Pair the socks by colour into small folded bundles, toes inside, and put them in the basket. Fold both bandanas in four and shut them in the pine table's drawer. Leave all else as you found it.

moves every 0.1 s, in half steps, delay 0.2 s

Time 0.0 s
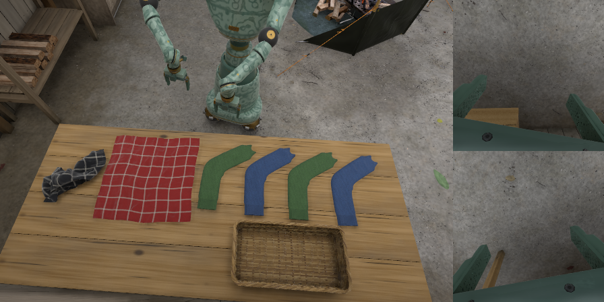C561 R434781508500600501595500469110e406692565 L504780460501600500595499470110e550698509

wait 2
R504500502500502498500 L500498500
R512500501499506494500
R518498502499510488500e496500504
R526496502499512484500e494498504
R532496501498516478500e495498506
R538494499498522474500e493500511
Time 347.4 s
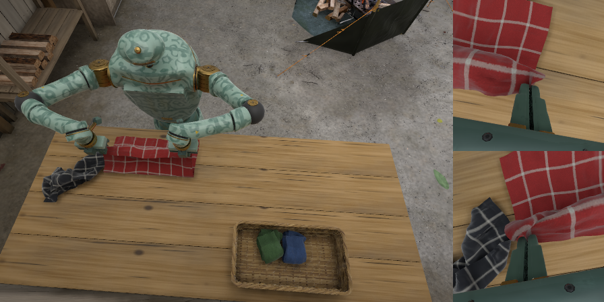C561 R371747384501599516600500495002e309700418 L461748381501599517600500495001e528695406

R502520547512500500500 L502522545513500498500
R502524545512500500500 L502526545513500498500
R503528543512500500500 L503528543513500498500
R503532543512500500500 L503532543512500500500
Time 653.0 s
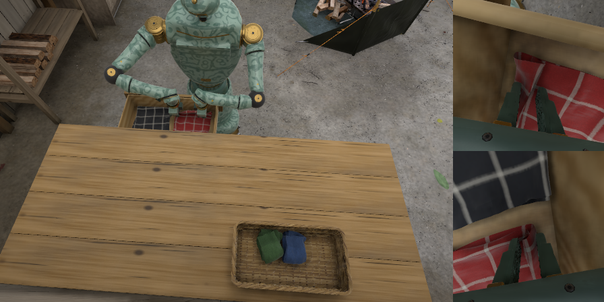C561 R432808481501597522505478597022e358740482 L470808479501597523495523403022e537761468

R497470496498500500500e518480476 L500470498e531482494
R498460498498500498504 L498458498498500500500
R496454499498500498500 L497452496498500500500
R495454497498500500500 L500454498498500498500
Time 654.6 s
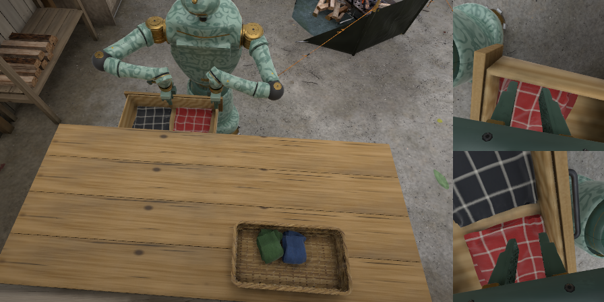C561 R427779480500599513505487599029e351721485 L490779473500600503495503400031e555736460

R499502496 L497502496
hold
hold
hold
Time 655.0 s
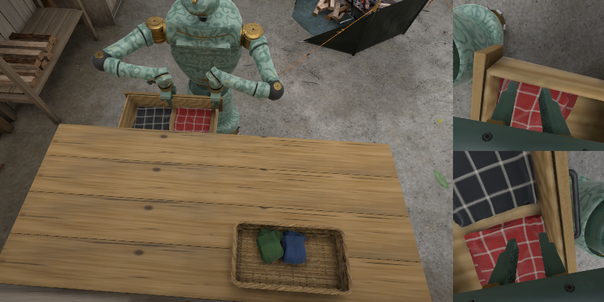C561 R427779480500599513505487599029e351721485 L490779473501600503495503400031e555736460

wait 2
R497504496 L493502497
L491502498
L493502497
hold
L497502496
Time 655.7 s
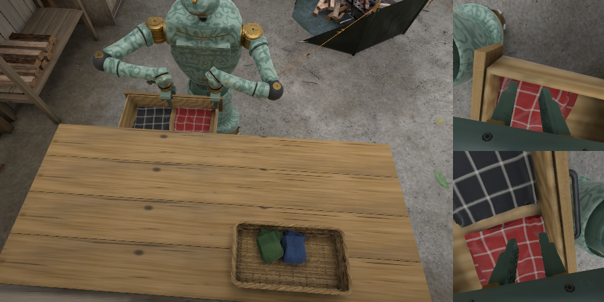C561 R427779480500599513505487599029e351721485 L489779473501600503495503400031e555736460

hold
L497500496
L497496496e540484515
L496492499e540464515
Re530482476 L496486499e542454516
R498506498e530482478 L498482498e543450520
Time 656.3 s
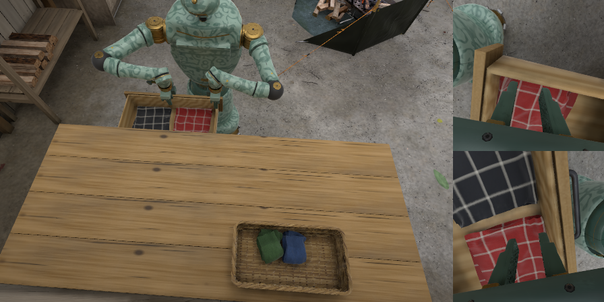C561 R427779480500599513505487599029e351720486 L489778473501600503495503400031e555732460

Re531480480 L497478496500500500500e543448522
R499506496e533476481 L497472496e541444524
Re533476483 L496468499e542442528
Re534474487 L497466496e543440530
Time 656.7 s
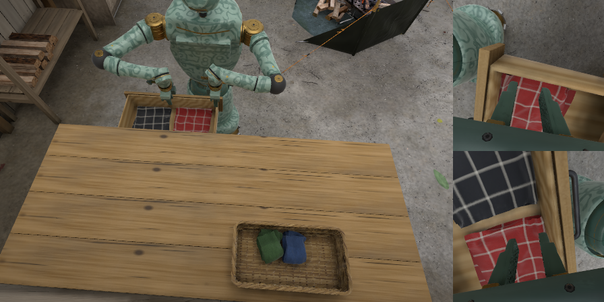C561 R426779480500599514505486599029e351719487 L489774473501600503495503400031e555724461

Re532474488 L497464496500500500500e543438530
Re532474488 L497460496e543438530
Re533474490 L497458496e541438531
Re533472492 L495458497e541436531
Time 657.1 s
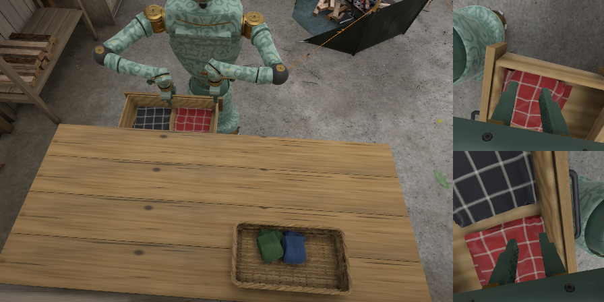C561 R427779480500599513505487599029e353716490 L489766473501600503495503400031e556711463

Re533472492 L495458497e541436533
Re533472492 L497458496e541438533
Re533474492 L497458496e543440532
Re533476492 L497460496e543444530
